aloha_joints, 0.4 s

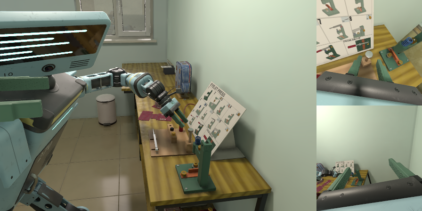R joints 29 78 78 129 -77 74 21, 332 -392 1318, 93 37 -7, 37 -93 2, 110. L joints 115 59 -85 109 -116 50 34, 627 247 937, 66 -30 -69, -41 -91 1, 42. Torso joints 363. Base. Camera 512 -693 1431, -1 92 -40, 100 1 1
[2.004, 1.034, -1.490, 1.896, -2.022, 0.867, 0.591, 0.39, 0.504, 1.360, 1.354, 2.257, -1.341, 1.285, 0.361, 1.00, 0.363, 0.000, 0.000, 0.000]

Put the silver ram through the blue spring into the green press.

[1.982, 0.991, -1.496, 1.847, -2.058, 0.853, 0.602, 0.39, 0.503, 1.360, 1.354, 2.256, -1.342, 1.285, 0.361, 1.00, 0.363, 0.000, 0.000, 0.000]
